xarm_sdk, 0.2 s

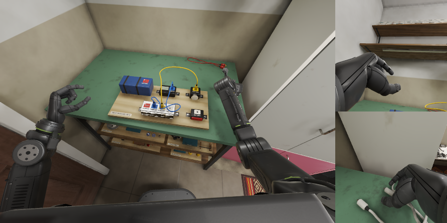R 654 -399 33, 69 -14 -71, -20 -98 0, 19, tips 12 17 105, 13 61 105, 5 36 63, -8 34 55, -18 32 50. L 431 255 239, 68 -71 -16, -53 -34 -78, 15, tips 13 -20 105, 13 -59 105, 6 -37 62, -8 -34 55, -18 -33 50. Base. Head -3 53. Camera 126 -3 532, 60 -3 -80, -5 -100 0
right.set_servo_cartesian([654.1, -399.4, 32.7, 179.9, -45.0, -11.5])
right.set_gripper_position(197)
right.move_thumb(12.4, 17.5, 104.6)
right.move_index(12.9, 61.4, 105.5)
right.move_middle(4.7, 36.2, 62.6)
right.move_ring(-8.3, 34.0, 55.3)
right.move_little(-17.7, 32.3, 49.9)
left.set_servo_cartesian([431.5, 255.3, 238.9, -101.8, -37.6, -128.8])
left.set_gripper_position(155)
left.move_thumb(13.0, -20.3, 104.6)
left.move_index(12.6, -58.5, 105.2)
left.move_middle(5.6, -36.8, 62.1)
left.move_ring(-8.4, -33.7, 55.4)
left.move_little(-18.0, -33.0, 50.1)
base.move(0.0, 0.0, 0.0)
head.move(-2.8, 53.2)

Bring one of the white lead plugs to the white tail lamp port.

right.set_servo_cartesian([654.7, -401.4, 33.0, 180.1, -45.5, -17.6])
right.set_gripper_position(195)
right.move_thumb(12.1, 16.9, 104.8)
right.move_index(12.1, 61.1, 105.7)
right.move_middle(4.6, 36.3, 62.9)
right.move_ring(-8.4, 34.2, 55.3)
right.move_little(-17.1, 32.5, 49.7)
left.set_servo_cartesian([431.3, 255.1, 239.0, -101.9, -37.6, -128.7])
left.set_gripper_position(152)
left.move_index(12.6, -58.3, 105.1)
left.move_middle(5.5, -36.3, 61.7)
left.move_ring(-8.5, -33.9, 55.8)
left.move_little(-17.7, -33.2, 49.9)
base.move(-0.1, -0.1, 0.0)
head.move(-2.6, 53.2)
